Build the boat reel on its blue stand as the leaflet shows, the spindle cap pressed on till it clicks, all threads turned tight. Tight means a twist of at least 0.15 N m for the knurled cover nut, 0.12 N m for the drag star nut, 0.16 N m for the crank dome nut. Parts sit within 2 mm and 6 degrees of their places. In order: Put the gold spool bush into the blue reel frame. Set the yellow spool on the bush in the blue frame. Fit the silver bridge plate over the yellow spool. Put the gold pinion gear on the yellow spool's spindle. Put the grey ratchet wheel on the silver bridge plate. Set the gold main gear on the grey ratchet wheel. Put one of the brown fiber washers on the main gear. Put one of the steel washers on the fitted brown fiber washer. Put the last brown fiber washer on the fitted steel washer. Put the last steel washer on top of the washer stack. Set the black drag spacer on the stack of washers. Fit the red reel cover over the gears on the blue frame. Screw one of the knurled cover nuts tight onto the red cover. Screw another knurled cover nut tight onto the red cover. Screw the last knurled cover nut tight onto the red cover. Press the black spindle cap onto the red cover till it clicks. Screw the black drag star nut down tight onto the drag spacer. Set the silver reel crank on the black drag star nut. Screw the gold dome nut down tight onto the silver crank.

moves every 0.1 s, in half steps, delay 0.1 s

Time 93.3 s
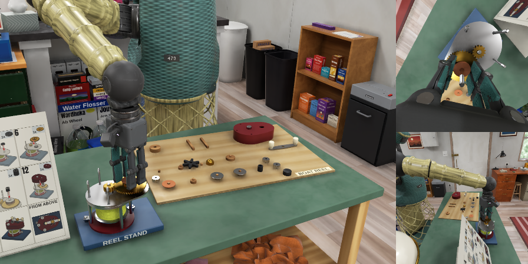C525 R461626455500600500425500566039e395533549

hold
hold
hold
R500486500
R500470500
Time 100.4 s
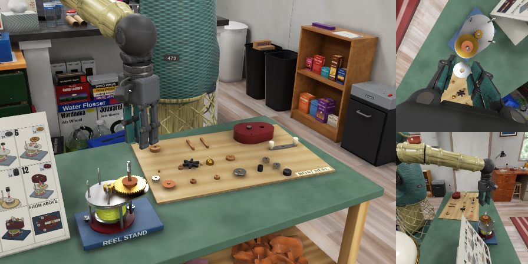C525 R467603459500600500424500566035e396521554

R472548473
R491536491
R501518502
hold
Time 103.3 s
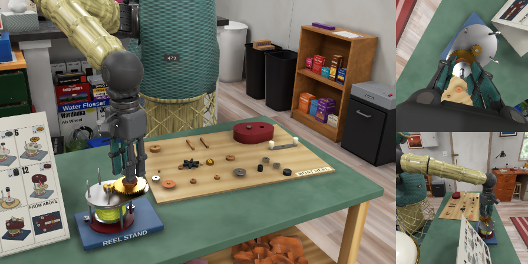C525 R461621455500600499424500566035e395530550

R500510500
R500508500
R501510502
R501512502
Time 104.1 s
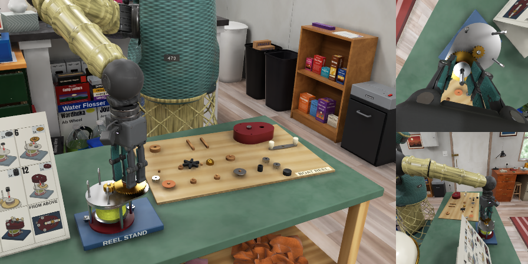C525 R461625455500600499424500566035e395533549

R500502500502500499508
hold
hold
hold
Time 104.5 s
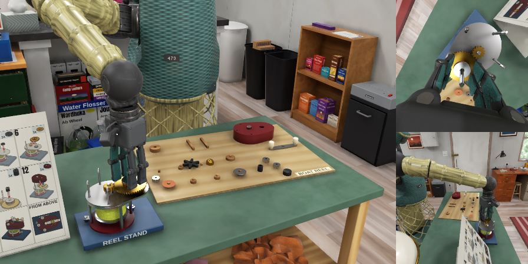C525 R461626455500600500425500566043e395533549

hold
hold
R501486502
R501470502
R502442499e500476509
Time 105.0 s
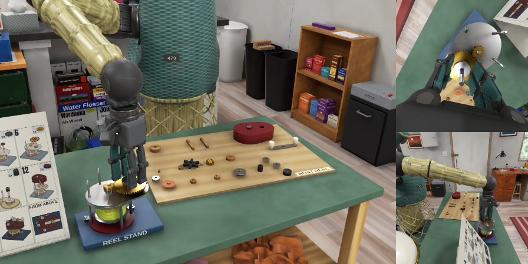C525 R461625455500600500424500566043e395533549

R504420503501496502500e500468513
R510406515500476500500e492460517
R518416533500456500500e485460520
R530464554500446500500e479474517
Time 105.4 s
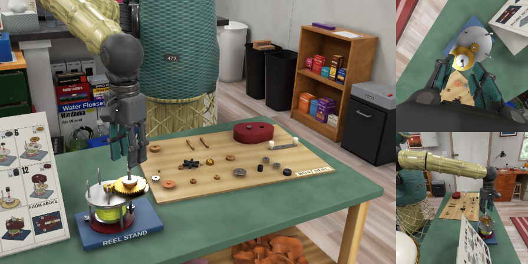C525 R463607457500600500417500556043e393524553

R541520573501442502503e477492511
R544558579501442502500e479510501
R541570573502444499500
R539578568502444499500
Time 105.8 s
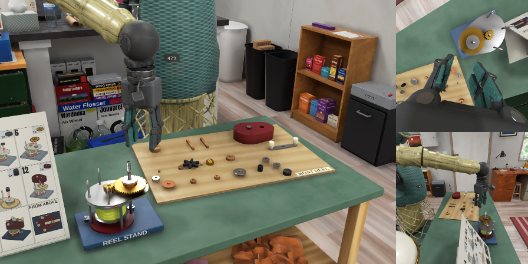C525 R470610470499600499402499522046e389523555

R537580564500442500500e493530490
R535586561502442499500e493540486
R531588556502444499500e497544484
R524588546502448499500e501544484
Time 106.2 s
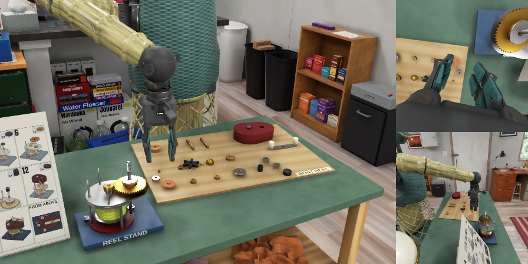C525 R478627483499600499402499479046e388530552

R519580535500454500500e504544485
R511560519500466500500
R503538507500478500500
R501518502
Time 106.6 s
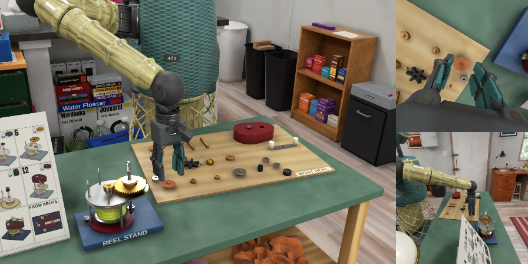C525 R482645491499600500416499446046e389539549

hold
hold
hold
hold
R499510498
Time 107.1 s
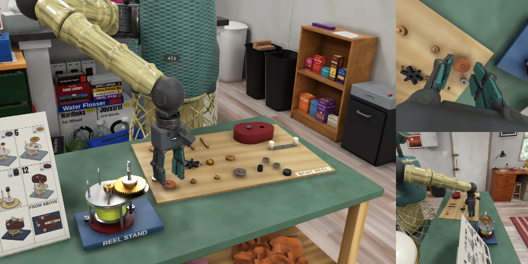C525 R482646491499600499417499445046e389539549

R499522498
R499526498
R500520500
R501510502
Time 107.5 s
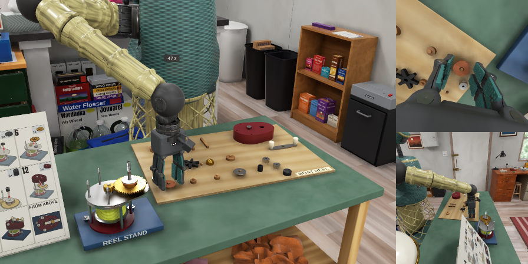C525 R482651491499600500417499445046e390541548

hold
R500500500
R500500500502500499491
hold
hold
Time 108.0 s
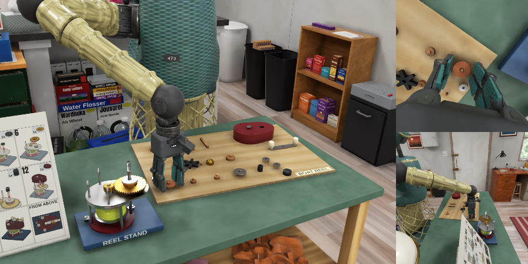C525 R482652491500600500417500445044e390542548

hold
R500498500498500501497
hold
hold
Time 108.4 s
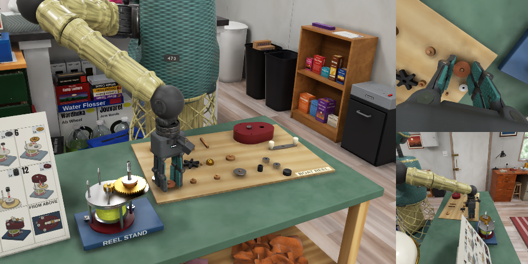C525 R482652491500600500417500445036e390542548

R501500502
R501500502500500500495
hold
R500500500500500500495
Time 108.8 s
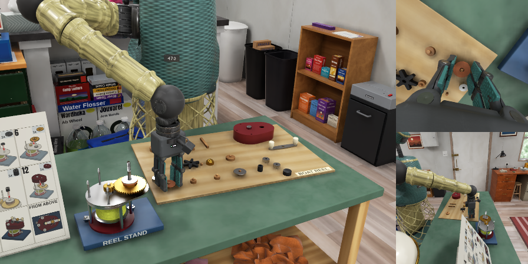C525 R482652491499600500417499445035e390541548

hold
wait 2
R500486500e492500502
R499468498500504500500
R496442491500522500500
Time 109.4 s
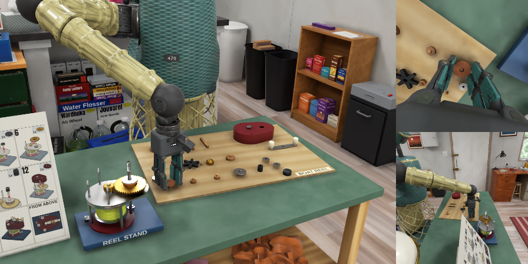C525 R482650491500600500417499445035e389542548

R491420482500540500500e492458515
R482406467500550500500e491456518
R473406453500556500500e495456518
R469408444500558500500e501458515
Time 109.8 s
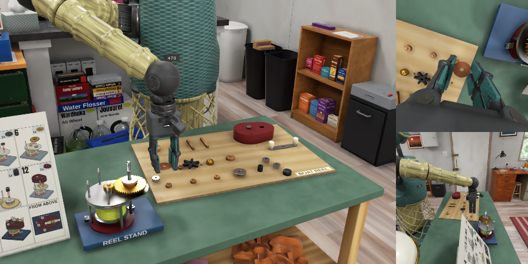C525 R478630484500600499402500478035e387531552

R467410440500558500500e504462514
R466414437500558500500e510466511
R463418431500558500500e515472508
R460428426500556500500e519482502
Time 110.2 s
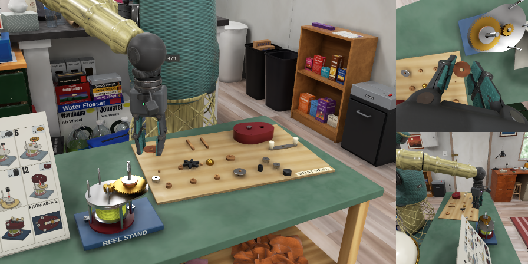C525 R471613472500600500401500516035e388525554

R460442424498556501500e523490498
R461484432498554501500e524504491
R470528446498548501500e522522485
R483546468498536501500e515524484
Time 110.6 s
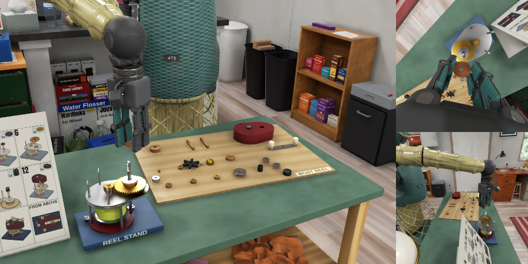C525 R463605457500600500416500554035e392524554

R494538487498522501500e506516490
R500518500498510501500
hold
R501500502
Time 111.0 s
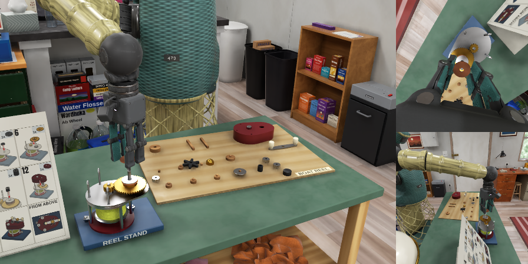C525 R461612455500600499425500566035e394527552

hold
hold
R503500501
R503504501
R501506502
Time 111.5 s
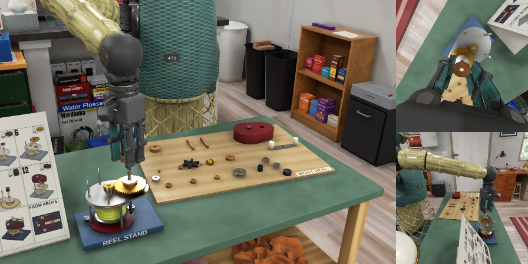C525 R461612455500600499425500566035e394527552

R501506502
R500504500
R500504500
R500504500
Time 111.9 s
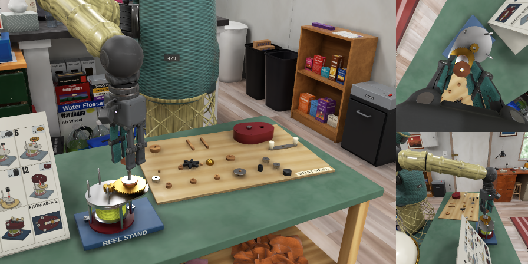C525 R461613455500600499424500566035e394528551

R501506502
hold
R500504500
R500506500
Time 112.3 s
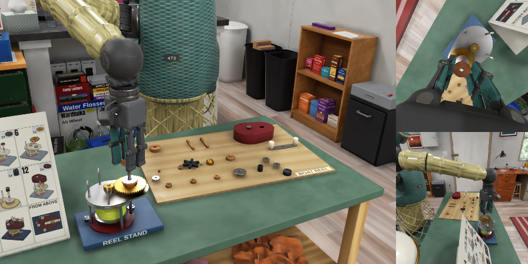C525 R461614455500600499424500566035e394528551

R500510500
R501510502
R501510502
R500510500
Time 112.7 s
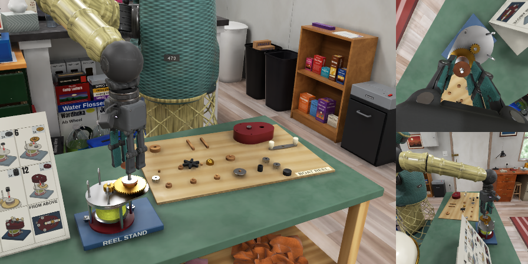C525 R461616455500600499424500566035e394529551

R500510500
R500510500
R501510502
R503510501
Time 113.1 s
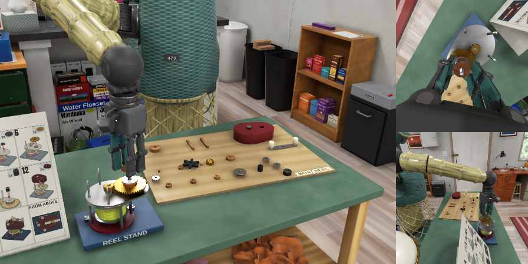C525 R461619455500600499424500566035e395530551

R502510499
R502512499
R500512500
R501510502e496510497
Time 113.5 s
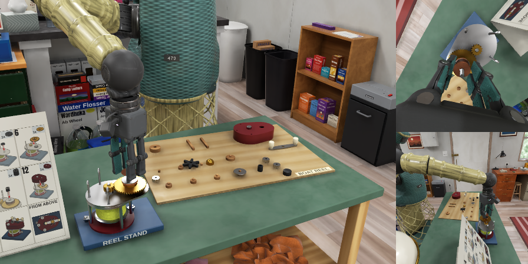C525 R461621455500600499424500566035e395531550

R501508502
R500508500
R500510500
R500510500
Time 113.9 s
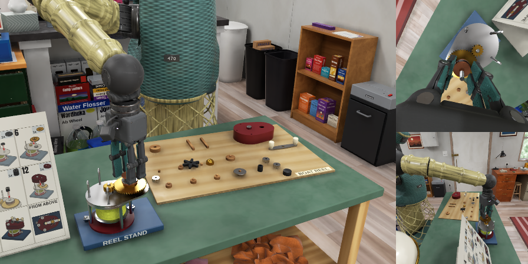C525 R461623455500600499424500566035e394532550

R500510500
hold
R501502502500500500510
R501502502500500500508
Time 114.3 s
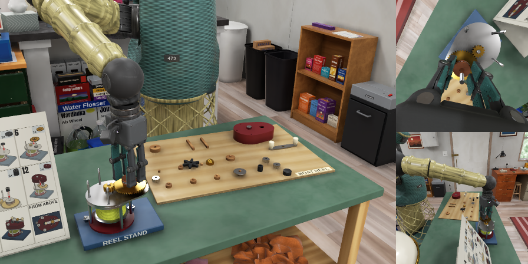C525 R461625455500600499424500566035e395533550

hold
hold
R502498499
hold
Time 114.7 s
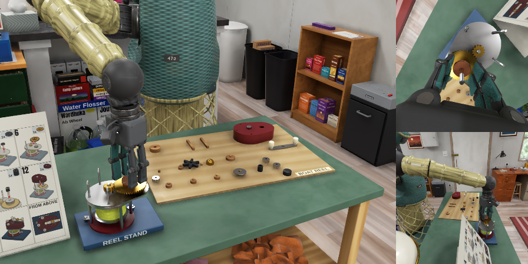C525 R461625455500600499424500566043e394533550

hold
hold
R500486500
R500468500
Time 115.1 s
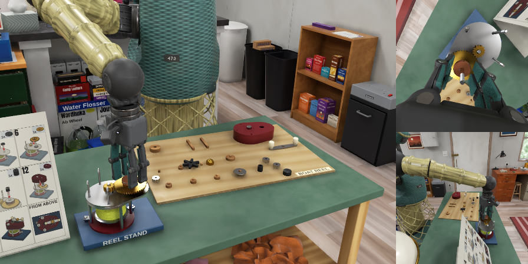C525 R461625455500600499424500566043e395533549

R501440502e497476508
R504418505e497466512
R521410517e505456515
R545422534e515452517
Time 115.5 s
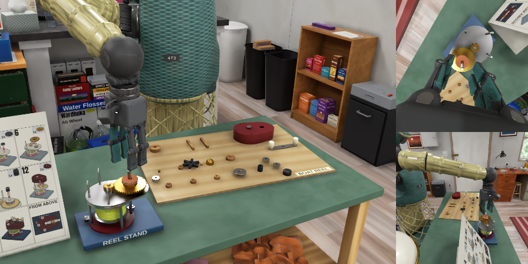C525 R462611455500600499425501566043e394528551

R569454552e521462512
R583490563e526472508
R586518565e532482502
R585528564e535488499
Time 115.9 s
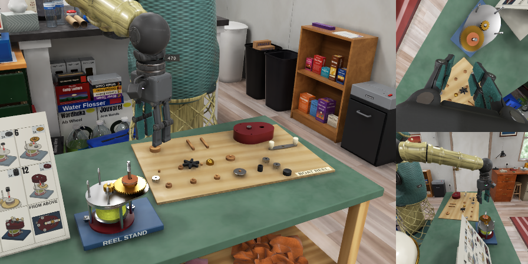C525 R477604467500600499424501566043e398519554

R584536566e538494495
R584540564e539498495
R583544563e544500495
R582546561502500499503e548504493
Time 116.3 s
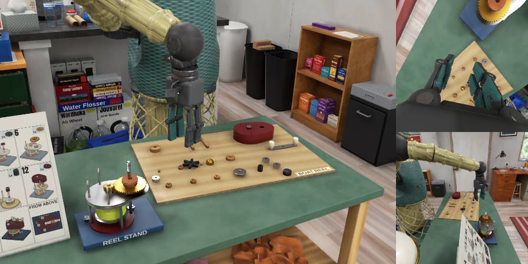C525 R498613482500600499425500566043e409517554

R581546563e550506494
R580546562e550508494
R579548560e557510493
R579552560e561512493
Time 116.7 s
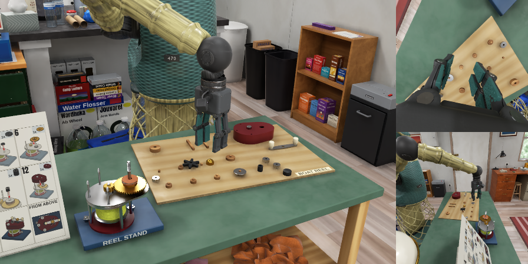C525 R513622493500600500425500566046e417518553

R577558559e561518493
R570564555e561522493
R559572545e556530491
R544572532e546534489
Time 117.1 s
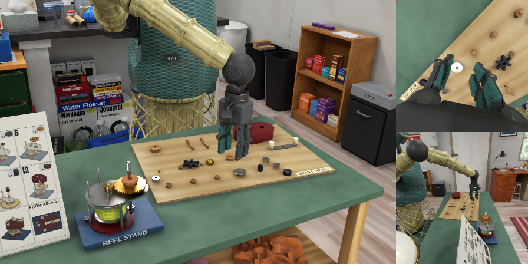C525 R529635505500600500424500565046e431522551

R525556519e529530491
R511536508e513520494
R502516504
hold
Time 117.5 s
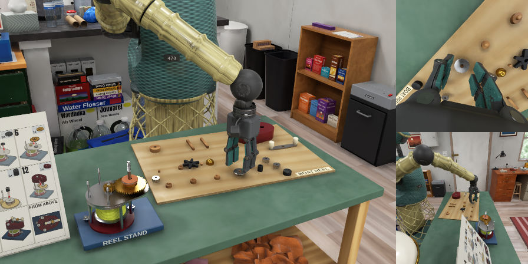C525 R534646509500600500424500565046e438528549

R500500500
hold
R500502500
R500512500500502500500
R501522502
R501526502
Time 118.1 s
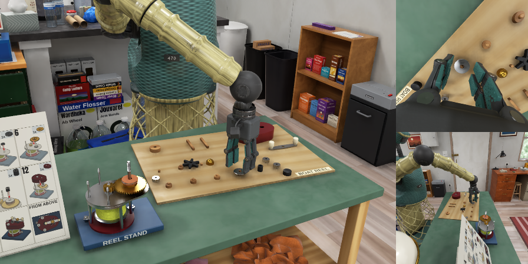C525 R534647509500600500425500566046e438528549

R500520500
R500510500
hold
hold
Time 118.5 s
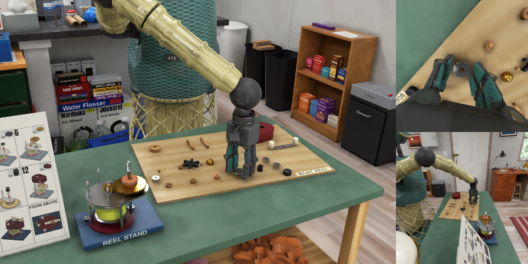C525 R534652509500600500425500566046e440530549

R500500500500500500490
hold
hold
hold
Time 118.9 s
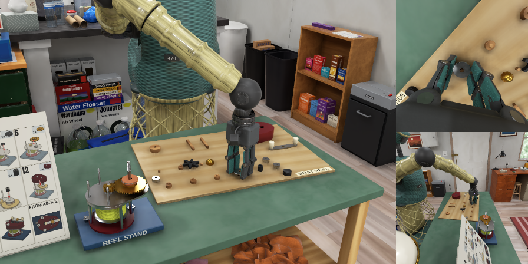C525 R534652509500600500425500566036e440530548

R500498500500500500497
hold
R500500500500500500495
R501500502
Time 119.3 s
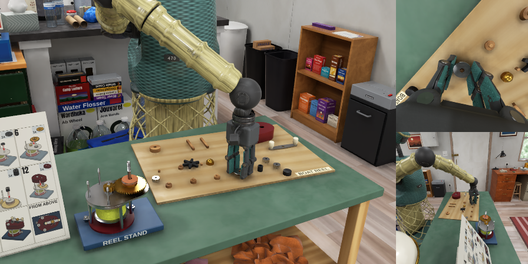C525 R534652509500600500425500566035e440530548

hold
hold
R500488500
R500472500e490488502
R493448494e478476506
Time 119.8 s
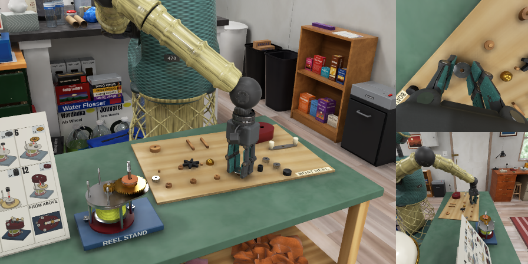C525 R534650509500600500425500566035e440530549

R481430487e469466510
R462422471500500500500e456464510
R448424460e446470508
R437434450e441478506
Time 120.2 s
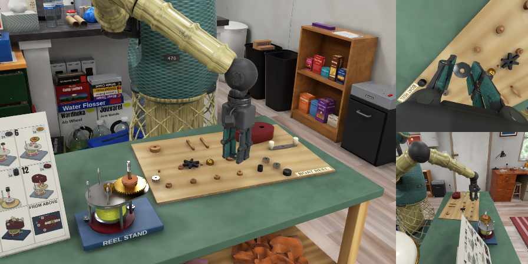C525 R527633503500600499425501566035e430522551

R430440447e441482506
R427446444e443484507
R427450444e447490505
R424454443e447494505
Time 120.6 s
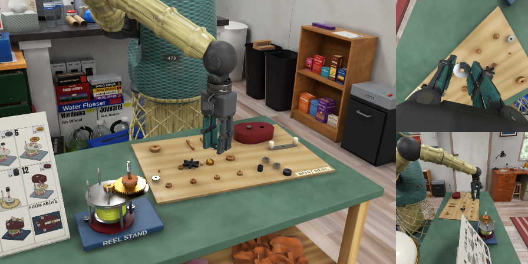C525 R513623493500600500425501566035e420519552

R423454441e450494506
R424454443e454496506
R426454442e459496506
R423458441e462500505
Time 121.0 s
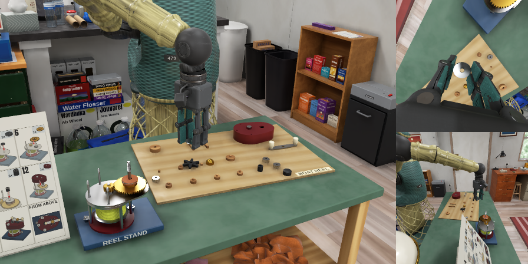C525 R494612479500600500425500566035e407518554

R423460439e464502504
R421466440498498501500e465508501
R421470440e469510499
R420480438e474516497
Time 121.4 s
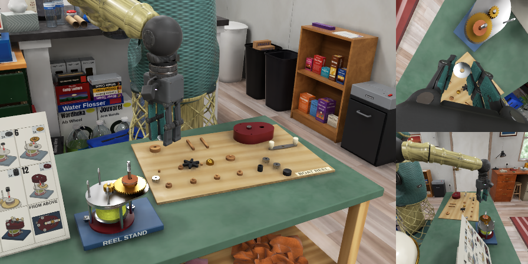C525 R479605468500600499424500565035e401519554

R422494437e480520494
R433522448e484530490
R449544462e488532488
R473546480e493526490
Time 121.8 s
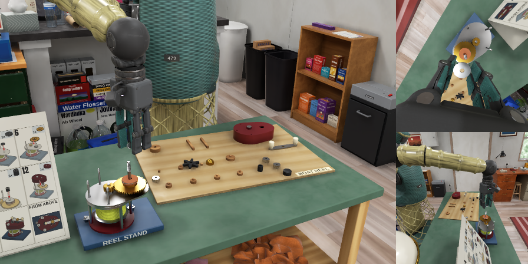C525 R464606456500600500424500565035e395523553

R492532493
R500516500
hold
hold
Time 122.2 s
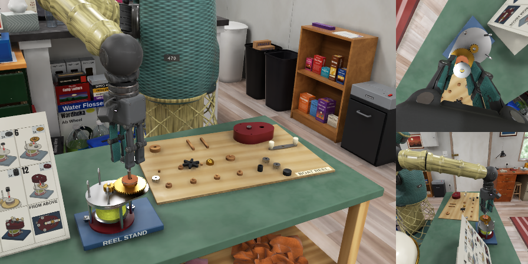C525 R461612454500600499424500565035e395527551

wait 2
R503498501
R503498501
R503498501
hold
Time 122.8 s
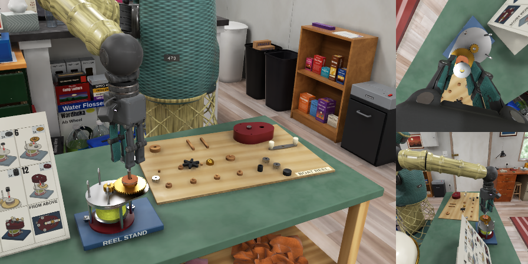C525 R461612454500600499424500565035e395527551

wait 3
R501502502
R499504503
R499506503
R500506500
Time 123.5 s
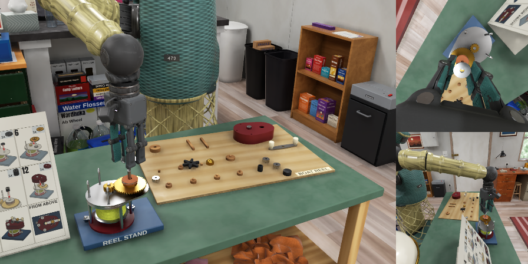C525 R461612455500600499424500565035e395527552

hold
R502504499
R501504502
R501504502
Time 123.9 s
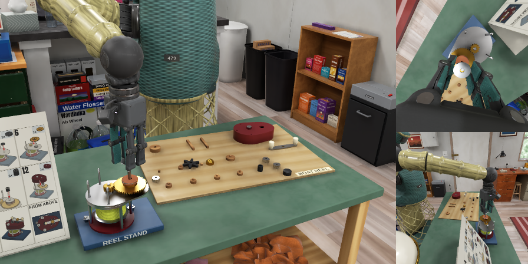C525 R461614455500600499424500565035e395528551

R501504502
R501506502
R501508502
R501510502
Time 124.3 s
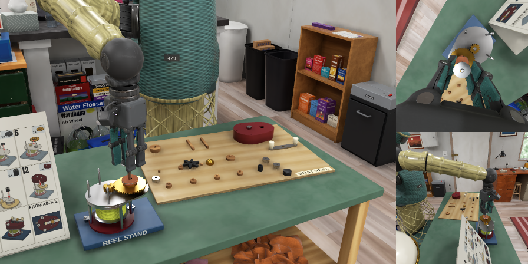C525 R461615455500600499424501565035e395528551

R501512502
R501512502
R501512502
R501512502
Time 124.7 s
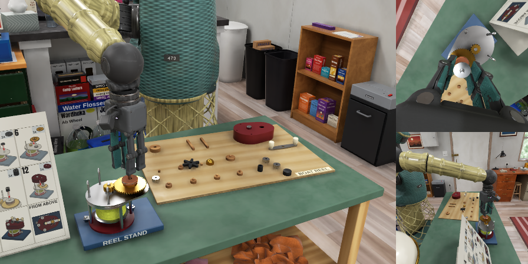C525 R461617455500600499424501565035e395529551

R501512502
R501510502
R501512502
R501512502e497512495
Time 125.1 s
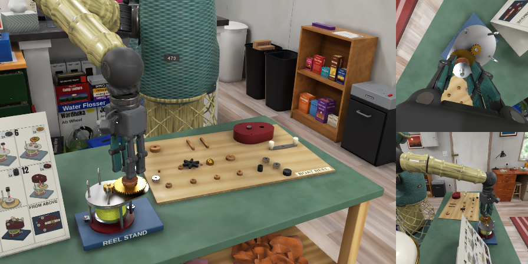C525 R461619455500600499424500565035e395530550

R501512502
R500500500
hold
hold
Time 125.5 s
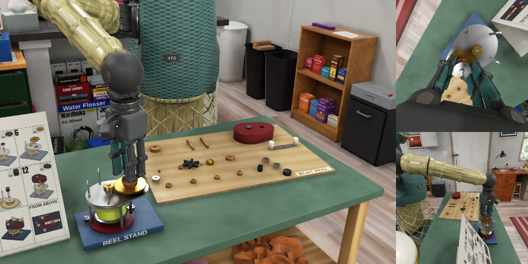C525 R461621455500600499424500565035e394531550

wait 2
R501498502
hold
R501500502
R501502502
hold
R501504502503500501500
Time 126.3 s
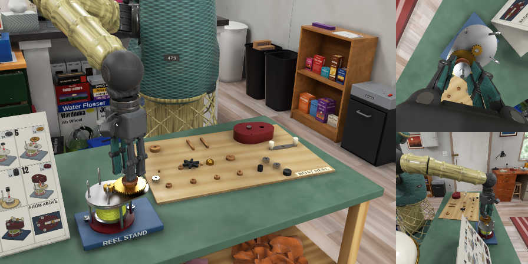C525 R461621455500600499424501565035e394531550

hold
R503504501
R501506502
R501508502
